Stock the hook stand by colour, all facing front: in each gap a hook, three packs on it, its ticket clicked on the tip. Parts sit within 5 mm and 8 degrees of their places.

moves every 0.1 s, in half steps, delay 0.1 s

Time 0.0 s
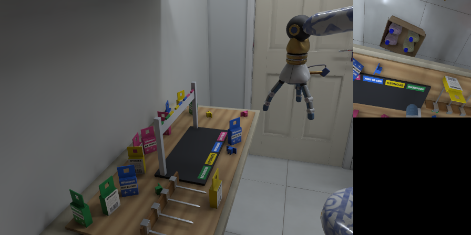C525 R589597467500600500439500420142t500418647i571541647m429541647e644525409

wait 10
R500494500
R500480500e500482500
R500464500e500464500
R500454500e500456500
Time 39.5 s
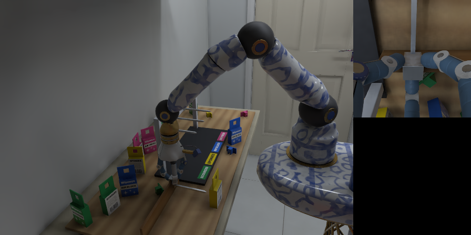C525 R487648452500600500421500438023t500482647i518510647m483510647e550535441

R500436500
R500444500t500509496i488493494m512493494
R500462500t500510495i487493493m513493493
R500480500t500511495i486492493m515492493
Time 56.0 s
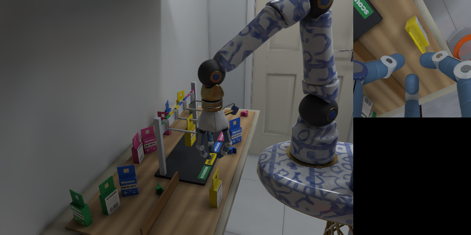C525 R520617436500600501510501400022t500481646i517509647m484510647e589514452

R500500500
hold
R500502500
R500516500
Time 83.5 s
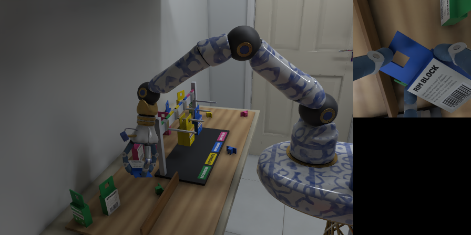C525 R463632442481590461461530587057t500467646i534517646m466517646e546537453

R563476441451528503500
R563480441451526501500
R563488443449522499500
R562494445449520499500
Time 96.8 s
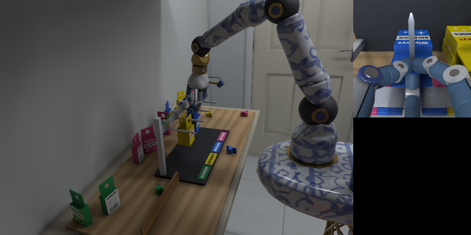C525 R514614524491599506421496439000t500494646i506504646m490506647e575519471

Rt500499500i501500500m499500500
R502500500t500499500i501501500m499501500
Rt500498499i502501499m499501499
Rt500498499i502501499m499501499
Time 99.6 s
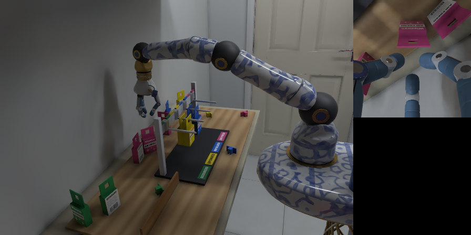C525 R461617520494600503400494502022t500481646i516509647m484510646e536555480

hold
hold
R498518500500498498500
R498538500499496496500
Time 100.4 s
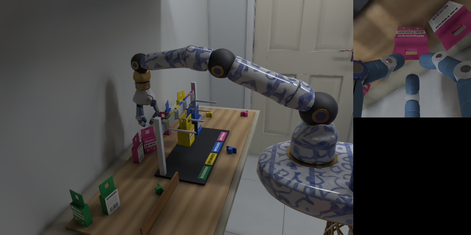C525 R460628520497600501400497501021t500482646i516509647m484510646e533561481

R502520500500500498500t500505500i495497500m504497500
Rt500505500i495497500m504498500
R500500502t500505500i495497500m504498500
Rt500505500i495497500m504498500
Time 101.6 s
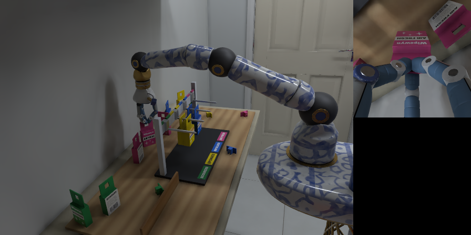C525 R460623520496600502400496500001t500492646i506503646m491505646e534558480

R500480502
hold
hold
hold
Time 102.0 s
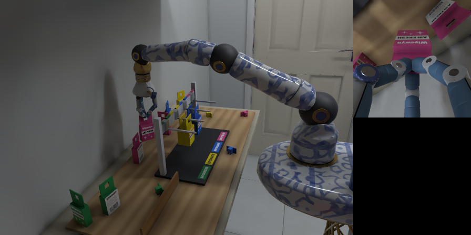C525 R460618520494600502400494500001t500493646i506503646m491506646e535556480

R509484504500498500500
R520462508500494500500
R534438513500492500500
R541420518500488500500
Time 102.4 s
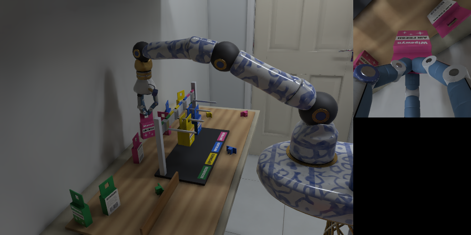C525 R462614521494600502400494498001t500493646i506503646m491506646e537553480

R549406520500486498500
R556398522500484498500
R562398523498484498500
R570404521498484498500
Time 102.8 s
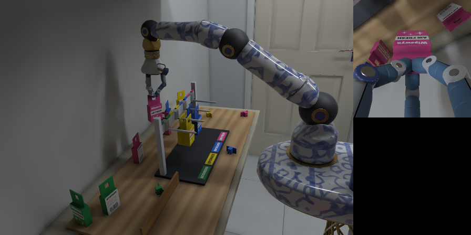C525 R472594525494600502401494488001t500493646i506503646m491506646e544543481

R580414519500482498500
R591426515499482496500
R605452510497484497500
R614478508497486495500
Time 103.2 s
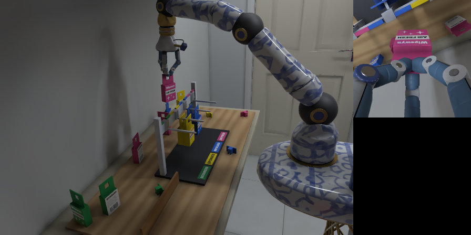C525 R489576529495600500403495475001t500493646i506503646m491506646e556532481

R619502502497486495500
R616520499499486494500i490497495m511493493
R614534497499486494500
R610546498499488494500
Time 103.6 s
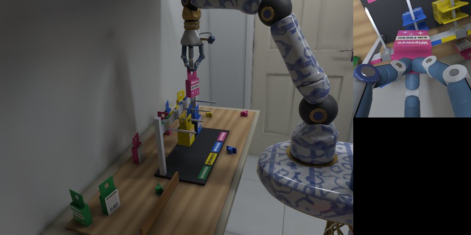C525 R515575530497600497406496465001t500493646i506503646m491506646e574519475

R601560502499486494500
R590572509501484496500
R567584518502484500500
R544592525504484501500
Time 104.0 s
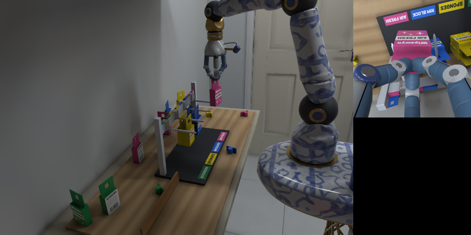C525 R537588530500600497411499455001t500493646i506504646m491506646e588514470

R521594532505482503500
R507584531505482505500
R500564527505486503500e470512515
R496542519505490503500
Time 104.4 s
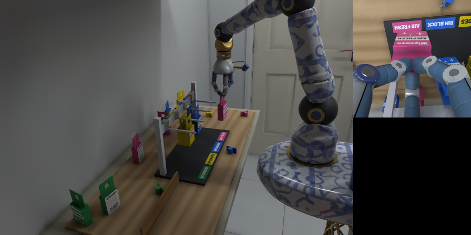C525 R543608536498600499417498444001t500493646i506504646m491506646e586515474

R496520509
hold
hold
hold
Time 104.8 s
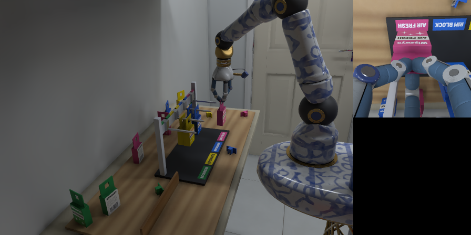C525 R543614539497600501420498440001t500493646i506504646m491506646e583517475

hold
hold
R483502506500498498500
R466502512499498496500
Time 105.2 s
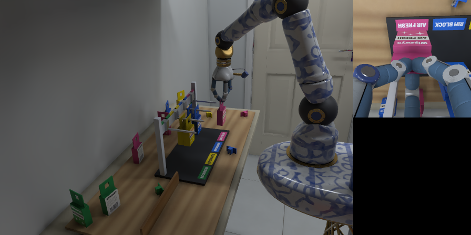C525 R543614539496600501420498440001t500493646i506504646m491506646e583517475

R452502517
R449500519
R447498522
R449498521
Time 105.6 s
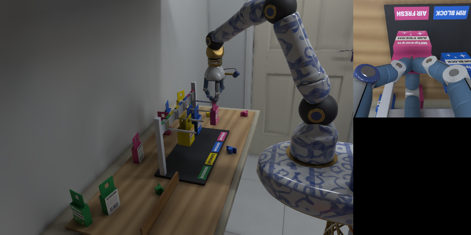C525 R533614542499600501420499439001t500493646i506504646m491506646e575520479

R457502518
R468504511t499505497i493498496m508495495
R483502506t500502499i498499499m503498499
Rt500499500i501500500m499500500
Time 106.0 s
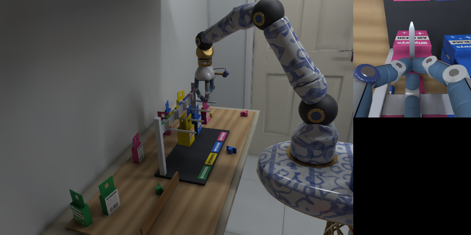C525 R524614546499600501420499439001t500493646i506504646m491506646e569525483

R500500500t500499500i501501500m499501500
Rt500498500i501501500m498501500
Rt500498500i502502500m498501500
Rt500496500i503502500m497502500
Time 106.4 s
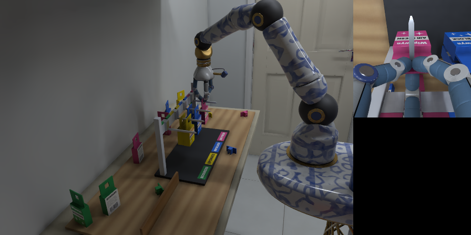C525 R523614546498600501420499439004t500491646i508504646m489507646e568525483

Rt500497500m497502500
hold
hold
hold
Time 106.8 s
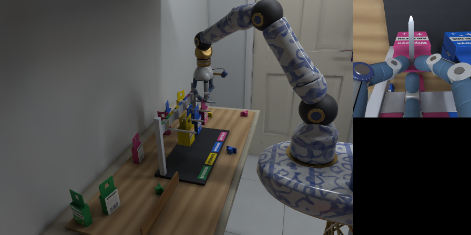C525 R523614546498600501420499439011t500487646i511506646m486508646e568525483

hold
R500480500
R500460500t500497500i503502500m498501500
R494444501500504500500t500495500i505503500m497501500
R485438505500512500500t500495500m498501500
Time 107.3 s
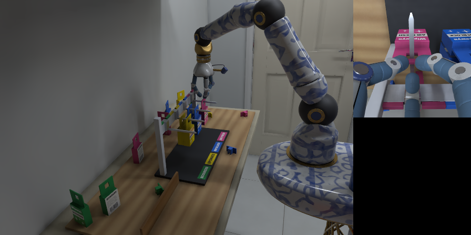C525 R523609546498600501420499440014t500486646i512507646m485509646e570524482

R471452508500524502500
R457472511501536504500t500498501
R438482516501552504500
R425490521501564506500
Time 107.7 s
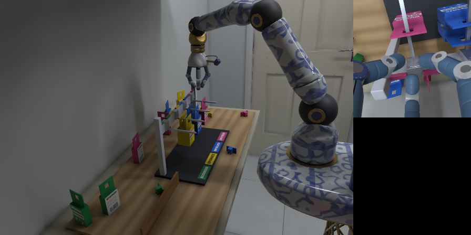C525 R516599549497600502409498459021t500481646i516509646m484510646e567525483

R419500522502570508500m500500501
R418510520500572508500
R424524519500574508500e442556515
R428538518500574510500
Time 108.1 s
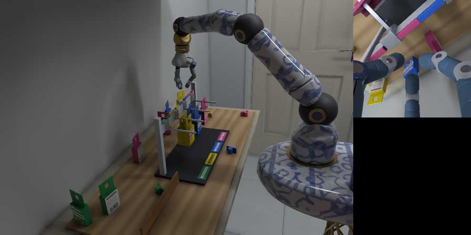C525 R498600553494600505401494510022t500481647i516509646m483510647e556535487

R430548516498574511500
R434552517498572511500
R440552515498566511500
R449546511498560511500
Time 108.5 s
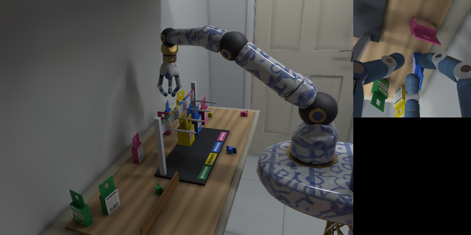C525 R483610557491599508421488560021t500481647i516509646m484510647e545548491

R463534510498544509500
R475524508497528507500
R488512503499514504500
hold
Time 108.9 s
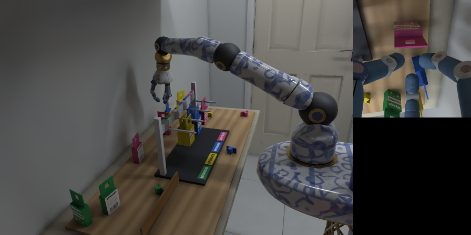C525 R476617559489599509442486581021t500481647i516509646m484510647e540558495

R500498500
hold
hold
R500518500
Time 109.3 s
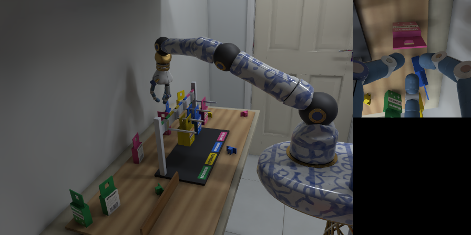C525 R476617559488599509443486581021t500481647i516509646m484510647e540558495

R498538500500500498500
R494554501
R493562504498500498500t500504500i498499501m503498500
R497554503498500498500t500506500i496498501m505497500
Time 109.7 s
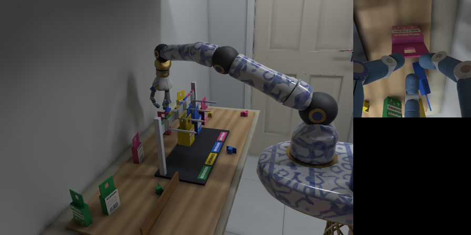C525 R475626559489599509443487581021t500481647i516509646m484510647e539561495

R497538503t500506500i496498500m505497500
R498520500t500506499i494497499m505497499
Rt500506499i494497499m505497499
Rt500505500m505497500
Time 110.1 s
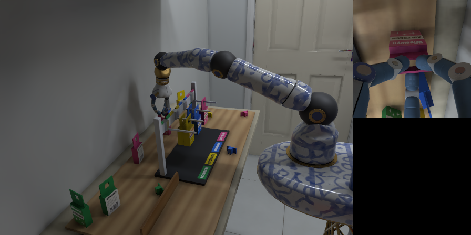C525 R474633559490599508443488581008t500489647i511506647m489506647e537565496

Rt500502500i496497500m500499500
Rt500499500i495497500m500500499
R500498500
R502484500t500504498i496499497m506497497
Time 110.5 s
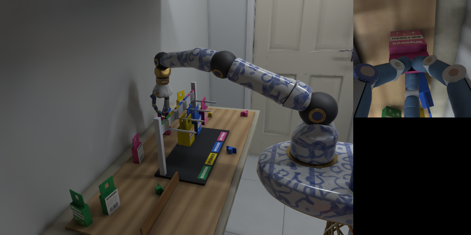C525 R474633559490599508443488581004t500490647i507503647m489506647e537565496

R503466497t500508497i493497495m511494495
R505446497502500502500t500511495i490495492m514492492
R507438494503500503500i490495493m513492493
R507446494t500508496
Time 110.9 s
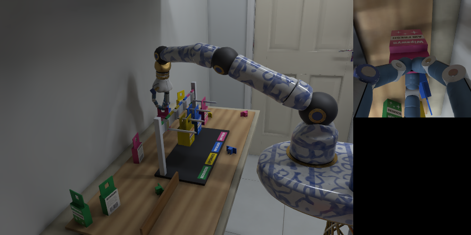C525 R475625559489599509443486581001t500493646i506503646m491506647e539562495

R505460497i490495494
R502480500500500500500
hold
hold
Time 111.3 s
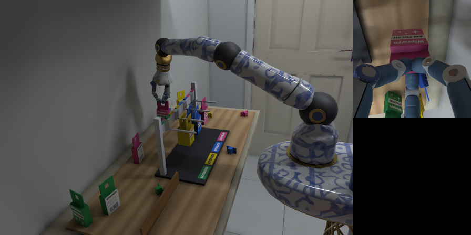C525 R476618558488599509443486581001t500493646i506503646m491506647e540557494

R506480499500494500500
R516456497500486500500
R529428492500478500500
R534406488502470500500e526452486
